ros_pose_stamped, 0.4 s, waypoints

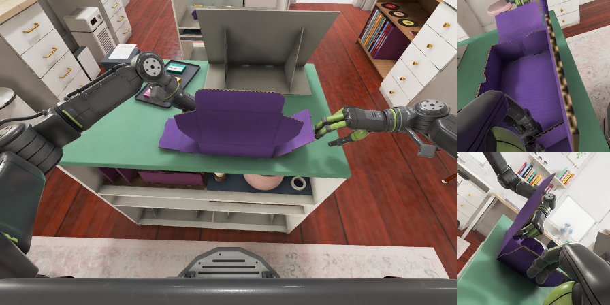R 451 -283 785, 8 56 -82, 12 81 57, 46, tips 15 19 124, 24 80 126, 6 80 125, -10 40 66, -21 39 59. L 478 91 767, -28 3 -96, -23 97 10, 0, tips 14 -40 124, 23 -52 125, 6 -51 124, -10 -43 55, -22 -42 50. Base. Head 0 55. Camera 93 -2 1227, 57 0 -82, 0 -100 0
right_pose: {position: {x: 0.4514, y: -0.2828, z: 0.7847}, orientation: {x: 0.069, y: 0.952, z: 0.298, w: 0.020}}
right_gripper: {position: 0.0458}
right_thumb: {thumb_x: 0.0153, thumb_y: 0.0191, thumb_z: 0.1242}
right_index: {index_x: 0.0235, index_y: 0.0799, index_z: 0.1255}
right_middle: {middle_x: 0.0062, middle_y: 0.0798, middle_z: 0.1250}
right_ring: {ring_x: -0.0100, ring_y: 0.0403, ring_z: 0.0658}
right_little: {little_x: -0.0211, little_y: 0.0394, little_z: 0.0591}
left_pose: {position: {x: 0.4779, y: 0.0914, z: 0.7674}, orientation: {x: 0.120, y: -0.982, z: -0.035, w: 0.140}}
left_gripper: {position: 0.0000}
left_thumb: {thumb_x: 0.0143, thumb_y: -0.0397, thumb_z: 0.1236}
left_index: {index_x: 0.0227, index_y: -0.0518, index_z: 0.1247}
left_middle: {middle_x: 0.0057, middle_y: -0.0512, middle_z: 0.1244}
left_ring: {ring_x: -0.0099, ring_y: -0.0427, ring_z: 0.0553}
left_little: {little_x: -0.0217, little_y: -0.0421, little_z: 0.0504}
base: {forward: 0.0000, left: 0.0000, turn_left: 0.000}
head: {pan: 0.000, tilt: 0.959}

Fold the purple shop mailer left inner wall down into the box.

right_pose: {position: {x: 0.4537, y: -0.2477, z: 0.7943}, orientation: {x: 0.070, y: 0.952, z: 0.296, w: 0.020}}
right_gripper: {position: 0.0493}
right_thumb: {thumb_x: 0.0152, thumb_y: 0.0145, thumb_z: 0.1248}
right_index: {index_x: 0.0235, index_y: 0.0790, index_z: 0.1255}
right_middle: {middle_x: 0.0062, middle_y: 0.0788, middle_z: 0.1250}
right_ring: {ring_x: -0.0097, ring_y: 0.0403, ring_z: 0.0665}
right_little: {little_x: -0.0210, little_y: 0.0394, little_z: 0.0600}
left_pose: {position: {x: 0.4773, y: 0.0919, z: 0.7641}, orientation: {x: 0.121, y: -0.981, z: -0.038, w: 0.144}}
left_thumb: {thumb_x: 0.0180, thumb_y: -0.0777, thumb_z: 0.1016}
left_index: {index_x: 0.0203, index_y: -0.0397, index_z: 0.1191}
left_middle: {middle_x: 0.0038, middle_y: -0.0314, middle_z: 0.1113}
left_ring: {ring_x: -0.0101, ring_y: -0.0430, ring_z: 0.0551}
left_little: {little_x: -0.0212, little_y: -0.0415, little_z: 0.0516}
